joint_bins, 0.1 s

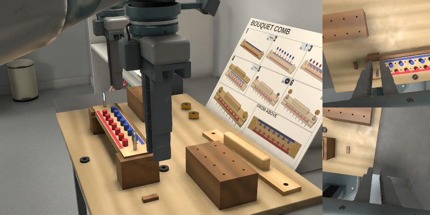R joints 138 72 -122 120 -72 96 -135, 453 -430 184, 0 0 -100, -2 -100 0, 18. L joints 128 16 -121 110 -58 63 -105, 516 33 147, 0 0 -100, -2 -100 0, 18. Torso joints 622. Camera 273 -921 441, 33 88 -35, 93 -37 -3

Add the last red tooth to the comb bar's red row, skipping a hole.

128 128 128 128 128 128 128 35 125 134 125 120 126 132 116 35 128
